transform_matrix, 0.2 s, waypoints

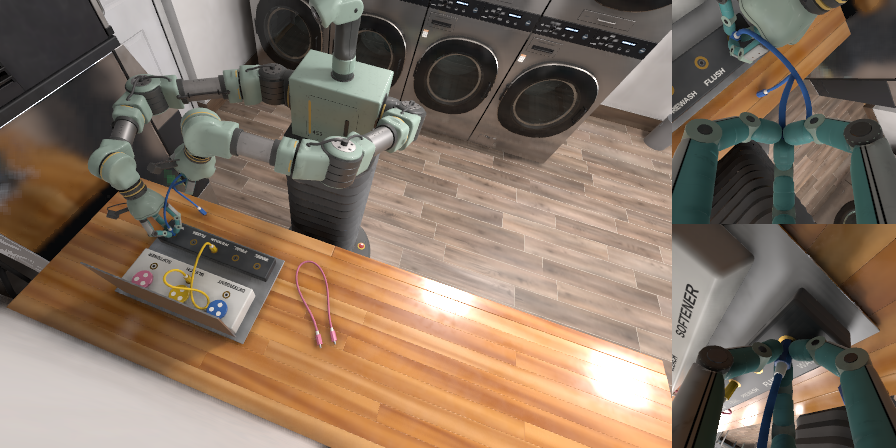R 543 -349 58, 11 33 -94, -98 -13 -16, 8, tips 0 -10 144, 9 8 144, -12 6 146. L 447 -282 225, -5 -49 -87, -9 -86 50, 3, tips 0 8 133, 9 -6 134, -9 -5 134. Base. Camera 832 208 866, -52 -11 -85, -32 94 8
right matrix: 0.175 -0.978 0.114 0.543 -0.935 -0.129 0.329 -0.349 -0.308 -0.164 -0.937 0.058; gripper: 0.008; thumb: 0.000 -0.010 0.144; index: 0.009 0.008 0.144; middle: -0.012 0.006 0.146
left matrix: 0.995 -0.090 -0.049 0.447 -0.102 -0.864 -0.494 -0.282 0.002 0.496 -0.868 0.225; gripper: 0.003; thumb: 0.000 0.008 0.133; index: 0.009 -0.006 0.134; middle: -0.009 -0.005 0.134
base: 0.000 0.000 0.000

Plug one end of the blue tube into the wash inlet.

right matrix: 0.179 -0.977 0.113 0.542 -0.935 -0.134 0.329 -0.348 -0.307 -0.165 -0.938 0.058; gripper: 0.043; thumb: -0.001 0.023 0.117; index: -0.028 -0.016 0.103; middle: 0.030 -0.017 0.101
left matrix: 0.995 -0.083 -0.049 0.447 -0.096 -0.863 -0.495 -0.282 -0.002 0.498 -0.867 0.225; gripper: 0.000; thumb: 0.000 -0.001 0.126; index: -0.004 0.002 0.123; middle: 0.004 0.002 0.123
